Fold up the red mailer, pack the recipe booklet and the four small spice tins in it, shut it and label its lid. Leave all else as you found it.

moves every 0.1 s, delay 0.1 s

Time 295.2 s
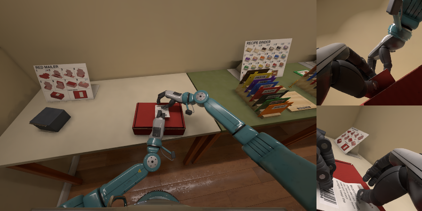C548 R504616356443582505434450556019t516532624i521565625m504565625e584588281 L506615335517542589500591458004t514462623i521444625m505444624e437613241 E500548

Lt502509501
Rt494485501 Lt502507501m500498501
hold
Rt494484501 Lm500499500
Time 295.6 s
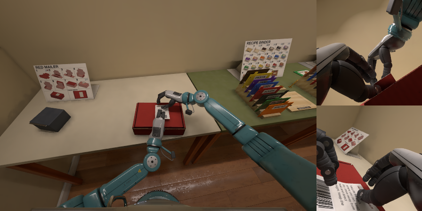C548 R504616356443582505434450556020t516531624i521565625m504565625e584588281 L505615335517542589500591458018t515472624i521439625m505439625e437613241 E500548

Lt501501500
Rt494484502 Lt501500500
Lt501499500
Rt494483502
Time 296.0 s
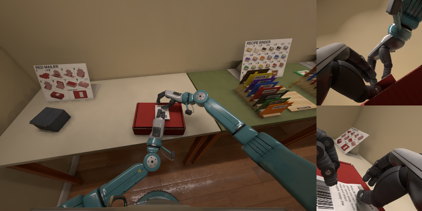C548 R504616356442582505434450556020t516530624i521565625m504565625e584588281 L505615335517542589500591458018t515472624i521439625m505439625e437613241 E500548

Lt501498500
hold
Rt494483501 L500500497t501498500
Rt494482501 L501500492
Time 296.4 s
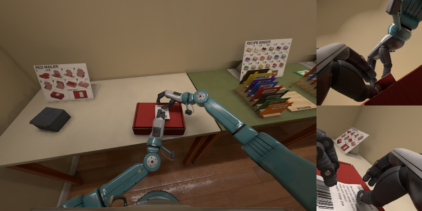C548 R504616356442582505434450556020t516530624i521565625m504565625e584588281 L505615335517542589500591458016t515470624i521439625m505439625e437613240 E500548

L501500486t501498500
L501500482
Rt492484501 L500500481t501498500
L499500484t500498500
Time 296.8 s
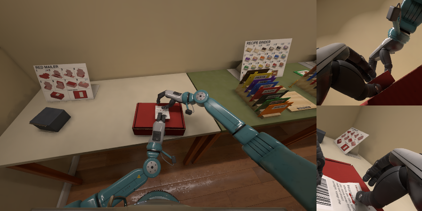C548 R504616356442582505434450556023t516527624i521565625m504565625e584588281 L506615328517542589500591458015t516468625i521439625m505439625e435613236 E500548

L500501486t499499500
Rt492485502 L500501486
L500501489
Rt491486501
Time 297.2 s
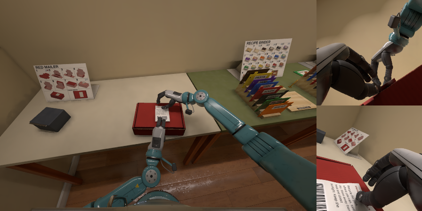C548 R504615356442582505434450556023t516527625i521565625m504565625e584588281 L506615322517542589500591458014t515467625i521439625m505439625e434613232 E500548

hold
hold
hold
hold
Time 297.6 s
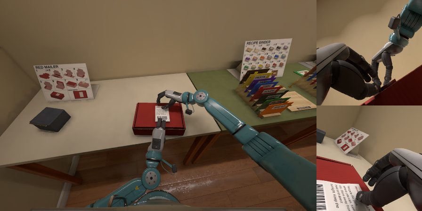C548 R504615356443582505434450556023t516528625i521565625m504565625e584588281 L506615322517542589500591458014t515467625i521439625m505439625e434613232 E500548

L500500502
Rt491486501
L500501502
hold
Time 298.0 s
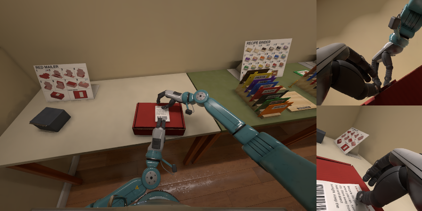C548 R504615356442582505434450556022t515528625i521565625m504565625e584588281 L505615322517542589500591458014t515467625i521439625m505439625e434613232 E500548

hold
Rt491486500
hold
hold
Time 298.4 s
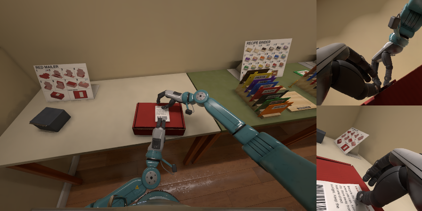C548 R504615356443582505434450556022t515528624i521565625m504565625e584588281 L506615322517542589500591458014t515467625i521439625m505439625e434613232 E500548

R502504500t491487501 L484493499
R502499500 L468486497
R502494500 L457486498
R501492497t495490500 L453488500
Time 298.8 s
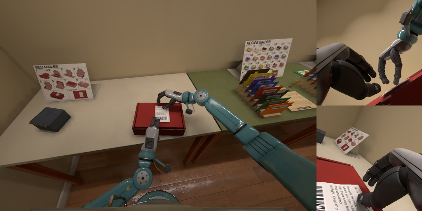C548 R504614356443582505434450556029t509522625i521565625m504565625e586587281 L494611321517542589500590457014t515467625i521439625m505439625e424612228 E500548

R501495487t498495500e514498494 L451489502
R500500478t504504500 L451490502
R500509482t507510500 L451490502
R500515493t507510500 L450490502
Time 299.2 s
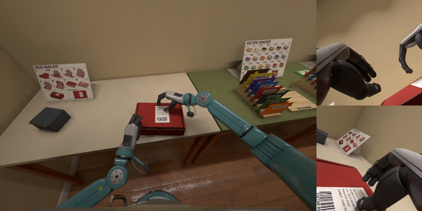C548 R504614349443582505434450556029t511521625i521565625m504565625e590588278 L473606322518542589500590457014t515467625i521439625m505439625e406605225 E500548

R500511499t504507499 L450490503
R499506500t502502500 L454491503e461472498
R499496500 L471494502
R499488498t500497501
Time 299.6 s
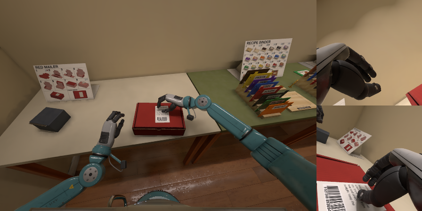C548 R504616349443582505434451556020t516530624i521565625m504565625e590589277 L456602322518542589500590457014t515467625i521439625m505439625e390595224 E500548

R500489488
R500498478
R500509482
R500515493
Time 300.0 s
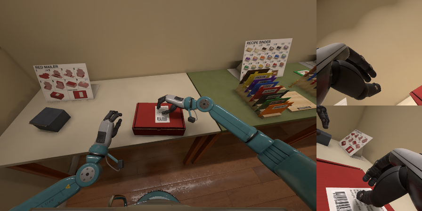C548 R504614343443582505434450556022t515528625i521565625m504565625e594589274 L456602322517542589500591458014t515467625i521439625m505439625e390595224 E500548

R500512500
R500504500t499499500
R499495500t498497500
R499488498t498496501
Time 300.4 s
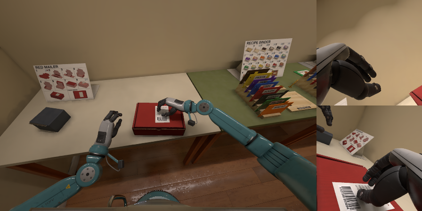C548 R504616342443582505434451556020t516530624i521565625m504565625e594590273 L456602322517542589500591458014t515467625i521439625m505439625e391595224 E500548

R499488487t499497500
R500497477t500499500 L500500500
R500509482
R500516493t500501500e502503494
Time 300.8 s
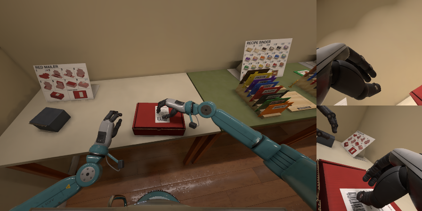C548 R504614336443582505434450556023t515528624i521565625m504565625e598590270 L456602322517542589500591458014t515467625i521439625m505439625e390595224 E500548

R500512499
R500503500
R500491500t499497501
R501480500t499496501
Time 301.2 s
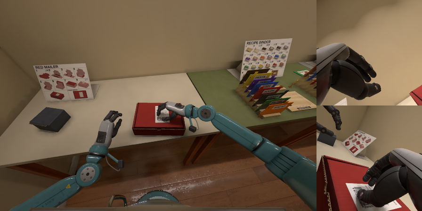C548 R504616335443582505434451556021t515530624i521565625m504565625e598589270 L456602322517542589500591458014t515467625i521439625m505439625e391595224 E500548

R510474501
R521478500t500499500
R533484500t500501500
R542490500t500501500
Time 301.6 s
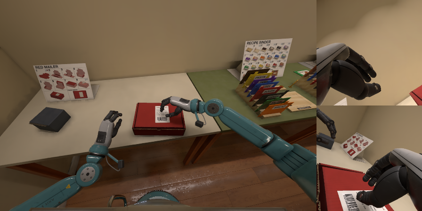C548 R512606336443582505434451556023t515528625i521565625m504565625e605585269 L456602322517542589500591458014t515467625i521439625m505439625e391595224 E500548

R546493499
R547494499
R547494500
R547494500
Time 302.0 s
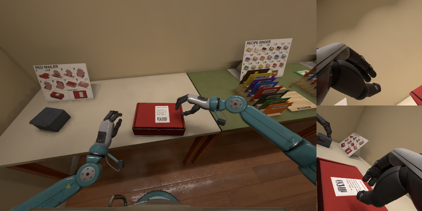C548 R532603336443582505434450556022t515528625i521565625m504565625e614580261 L456602322517542589500591458014t515467625i521439625m505439625e390595224 E500548

R547494500
R544495500
R527496500
R510498500
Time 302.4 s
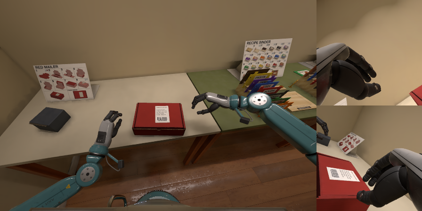C548 R549601335443582505434450556022t515529625i521565625m504565625e620577256 L456602322517542589500591458014t515467625i521439625m505439625e390595224 E500548

R501500500
hold
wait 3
L499500499
hold
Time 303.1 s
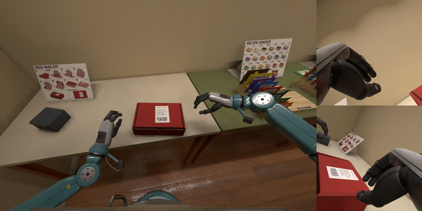C548 R549601335443582505434450556022t515529625i521565625m504565625e620577256 L456602322517542589500591458014t515467625i521439625m505439625e390595224 E500548

hold
hold
R503496500t500495500i500505500m500505500 L497495500t500506500i501494500m500494500
R507491500t500489500i500511500m500510500 L493490500t500511500i501489500m500489500
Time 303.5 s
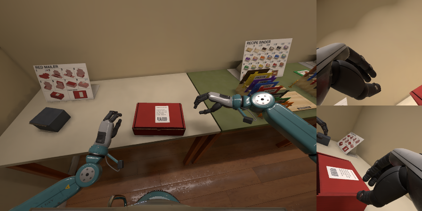C548 R549601335443582505434450556024t515528625i521566625m504567625e620576255 L455602322517542589500591457016t515469625i521438625m505437625e390594224 E500548

R509488500t500485500i500515500m500515500 L491488500t500516500i500484500m500485500
R509488500t500483500i500517500m500517500e506490499 L491488500t500517500i500483500m500483500
R509488500t500485500i500514500m500514500 L491488500t500518500i500482500m500482500
R509488500 L491488500
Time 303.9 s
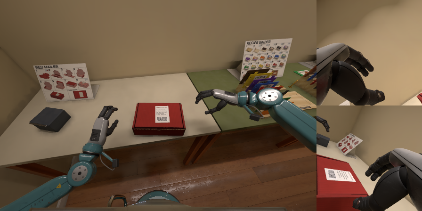C548 R553596335443582505434450556062t515509625i521585626m504586626e622573255 L451597322517542589500590457056t515488625i521417625m504417625e386590224 E500548

R509488500 L491488500
R509489500 L492490500
R505493500 L495493500
hold
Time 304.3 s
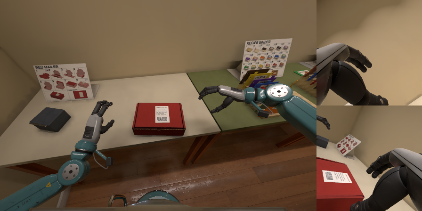C548 R557591335443582505434450556070t515504625i521589626m504589626e624571255 L448593322517542589500590457070t515495625i521411625m504411625e383587224 E500548

R500500500
hold
hold
hold
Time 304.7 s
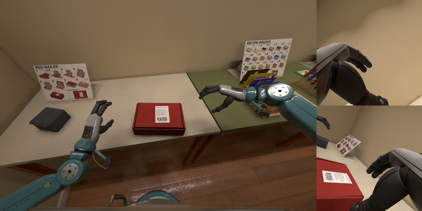C548 R557591335443582505434450556070t515504625i521589626m504589626e624571255 L448593322517542589500590457070t515496625i521411625m504411625e383587224 E500548

hold
hold
hold
hold
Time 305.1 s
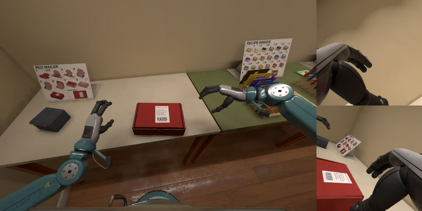C548 R557591335443582505434450556070t515504625i521589626m504589626e624571255 L448593322517542589500591457070t515496625i521411625m504411625e383587224 E500548

done
